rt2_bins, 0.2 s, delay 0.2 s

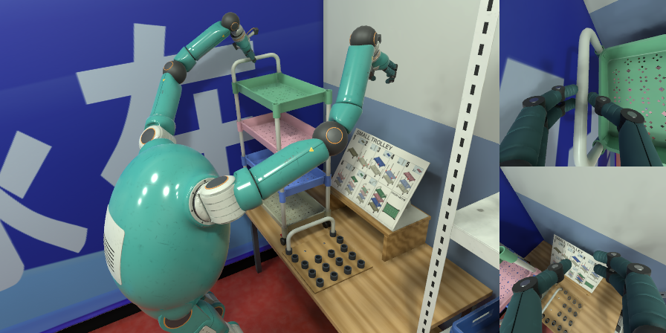R 722 -183 1315, 71 26 -66, 41 -91 9, 32, tips 0 -25 145, 12 24 146, -12 24 147. L 630 441 1325, 58 33 -75, -13 -87 -48, 12, tips 0 15 145, 12 -15 146, -12 -15 146. Base. Camera -268 -934 1660, 45 76 -48, 83 -56 -10

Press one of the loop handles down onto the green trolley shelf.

0 128 128 128 128 128 128 190 128 128 128 128 128 128 128 128 128 131 132 119 129 132 130 255 128 124 124 128 132 125 128 132 125 128 128 128
